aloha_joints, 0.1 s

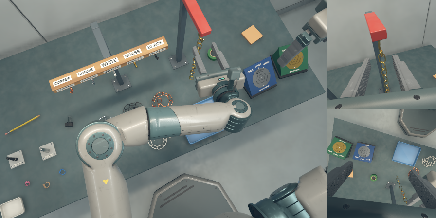R joints -6 120 38 101 -52 110 -150, 405 -473 1357, 0 0 -100, 0 100 0, 128. L joints 109 -16 -93 100 -141 91 103, 583 -303 1230, 88 -29 -37, -31 -95 0, 50. Torso joints 738. Camera 313 2 1984, 22 -12 -97, -52 -86 -1
[1.903, -0.273, -1.627, 1.741, -2.463, 1.580, 1.789, 0.39, -0.102, 2.098, 0.663, 1.756, -0.912, 1.925, -2.625, 1.00, 0.738]

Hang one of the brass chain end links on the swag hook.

[1.946, -0.268, -1.548, 1.806, -2.349, 1.657, 1.786, 0.39, -0.103, 2.099, 0.663, 1.755, -0.912, 1.925, -2.625, 1.00, 0.738]
